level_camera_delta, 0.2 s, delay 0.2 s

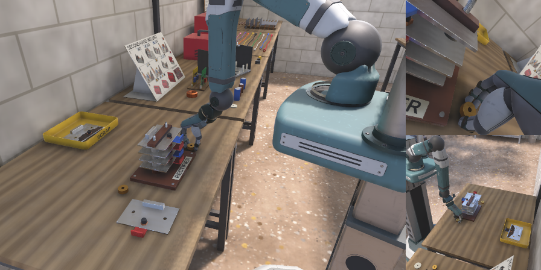R -32 535 877, 0 100 0, -78 0 63, 25, tips 15 24 125, 24 64 126, 6 64 126. Base. Camera 552, 1 49 87, 100 -2 0

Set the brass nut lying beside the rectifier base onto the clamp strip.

R500496500500500500482t501517496i499494498m500492497 B500500500
